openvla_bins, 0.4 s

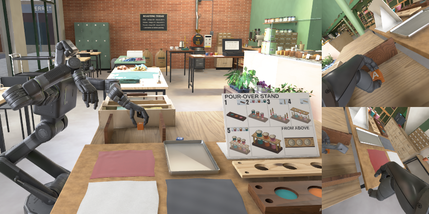R -351 -6 1408, 0 96 27, 76 17 -62, 26, tips 16 18 124, 15 75 125, 6 44 74, -10 40 66, -22 39 60. L -116 97 1585, 20 98 8, -98 20 6, 30, tips 15 -24 124, 24 -69 125, 6 -69 125, -10 -43 56, -22 -42 51. Base. Camera 1391, 0 -97 -26

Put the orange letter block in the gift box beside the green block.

128 128 128 128 128 128 70 128 128 128 128 128 128 128 128 128 128 128 128 128 128 128 111 81 137 128 158 136 41 128 128 128 128 128 128 128 128 128 128 128 128 128 128 128 128 128 128
